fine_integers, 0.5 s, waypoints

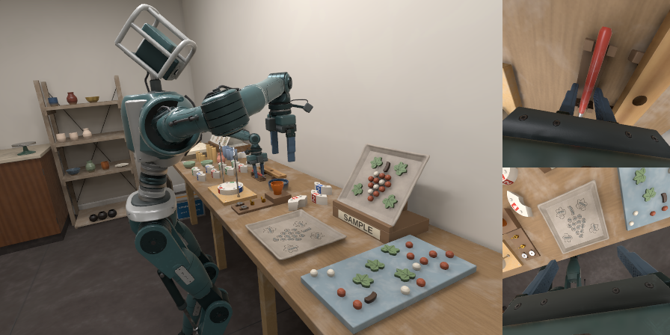R 364 -314 312, 0 0 -100, 0 -100 0, 110. L 516 385 26, 2 -13 -99, 99 10 1, 30. Base. Camera 9 -1136 528, 28 92 -27, 95 -31 -8
36384,-31385,31247,-31414,-2,3,11000,51606,38520,2566,20327,22554,-1199,2990,0,0,0

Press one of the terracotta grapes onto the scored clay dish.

36391,-31381,31241,-31415,-3,3,11000,51554,38563,9599,20325,22560,-1197,2990,1,3,0
